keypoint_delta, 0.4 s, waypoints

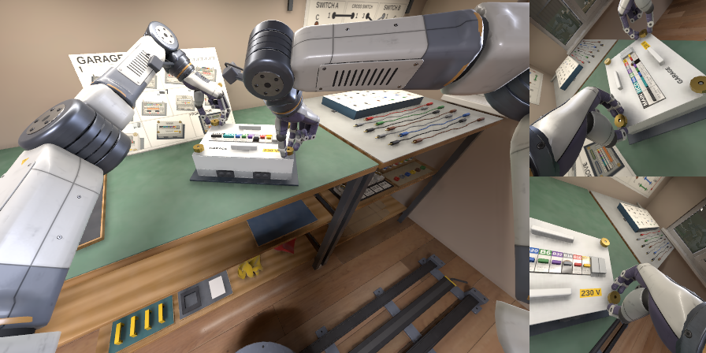R 61 238 378, 1 100 0, 61 -1 79, 27, tips 15 26 125, 24 68 126, 7 68 125, -10 40 66, -21 39 59. L -161 239 546, 0 100 0, -100 0 -5, 28, tips 15 -25 124, 24 -68 126, 7 -68 125, -10 -40 66, -21 -39 60. Base. Head -2 41. Camera 336, 0 66 75, 100 0 0

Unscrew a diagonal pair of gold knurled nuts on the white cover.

R500501500503500504497500496t500503500i500497499m500498500r500500500l500500500 L500500500504500500495500500t500498500i500503500m500502501r500500500l500500500
